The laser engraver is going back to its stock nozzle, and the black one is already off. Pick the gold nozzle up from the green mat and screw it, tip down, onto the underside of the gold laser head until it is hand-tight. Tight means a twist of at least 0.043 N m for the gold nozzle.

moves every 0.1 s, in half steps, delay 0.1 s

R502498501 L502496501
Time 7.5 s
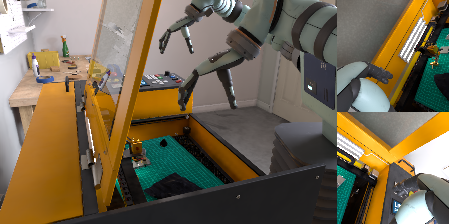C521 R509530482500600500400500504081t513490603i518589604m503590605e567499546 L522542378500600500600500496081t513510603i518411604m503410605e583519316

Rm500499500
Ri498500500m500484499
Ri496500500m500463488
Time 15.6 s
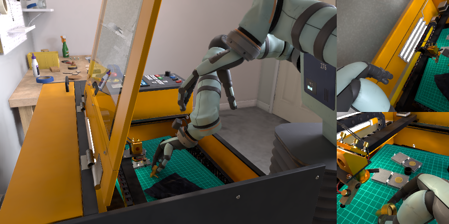C521 R493606420455574450452527583009t513525604i513555605m505538553e547527479 L522542378500600500600500496081t513510603i518411604m503410605e583519316

R504502505
hold
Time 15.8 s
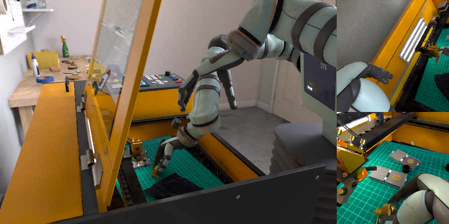C521 R494607420457575450453529583009t513524604i513555605m505538553e547527479 L522542378500600500600500496081t513510603i518411604m503410605e583519316

hold
hold
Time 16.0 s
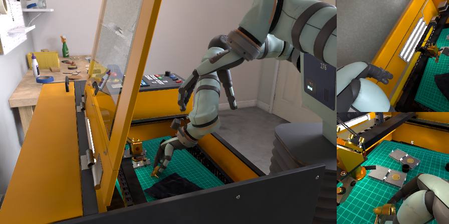C521 R494607420457575450453529583009t513524604i513555605m505538553e547528479 L522542378500600500600500496081t513510603i518411604m503410605e583519316

Rt500506499i501494499
Rt499500500i500499500
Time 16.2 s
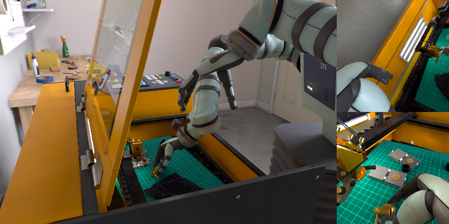C521 R494607420457575450453529583009t513524604i513555605m505538553e547528479 L522542378500600500600500496081t513510603i518411604m503410605e583519316

Rt500499500i500501500
Rt500498500i500502500
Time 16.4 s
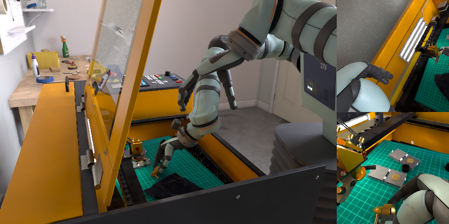C521 R494607420457575450453529583011t513523604i512556605m505538553e547528479 L522542378500600500600500496081t513510603i518411604m503410605e583519316

Ri500502500
Rt500498500i500503500
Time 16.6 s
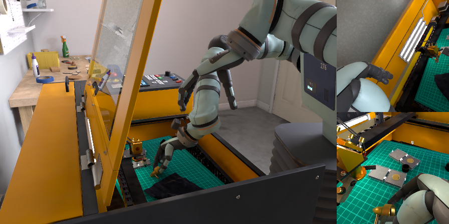C521 R494607420457575450453529583013t513522604i512557605m505538553e547528479 L522542378500600500600500496081t513510603i518411604m503410605e583519316

Rt500497500
Rm500499504
